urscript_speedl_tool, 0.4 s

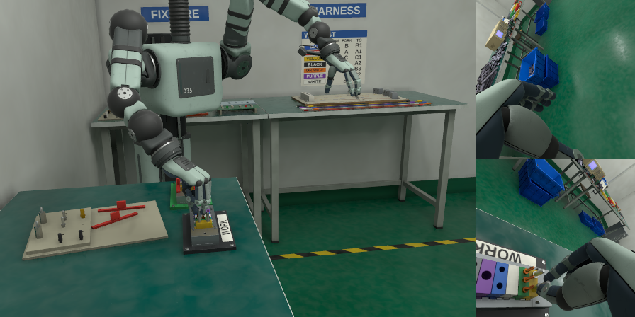R -89 345 836, 8 100 -3, 88 -8 -46, 0, tips 13 30 104, 13 46 106, 5 37 61, -8 34 54. L 311 180 1356, 0 100 0, -66 0 75, 81, tips 13 10 103, 18 -89 104, 3 -89 105, -11 -90 102. Base. Camera 416, -1 27 96, 100 3 0

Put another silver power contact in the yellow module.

speedl(in_tool([0.000, -0.003, 0.017, 0.00, 0.00, 0.00]), a=5) # right
rq_move(254) # right
set_thumb([-0.002, -0.003, -0.001]) # right
set_index([-0.001, 0.003, 0.002]) # right
set_middle([0.000, 0.000, 0.000]) # right
set_ring([0.000, 0.000, 0.000]) # right
speedl(in_tool([0.000, 0.000, 0.000, 0.00, 0.00, 0.00]), a=5) # left
rq_move(0) # left
set_thumb([0.000, 0.000, 0.000]) # left
set_index([0.000, 0.000, 0.000]) # left
set_middle([0.000, 0.000, 0.000]) # left
set_ring([0.000, 0.000, 0.000]) # left
set_base([0.000, 0.000, 0.000])
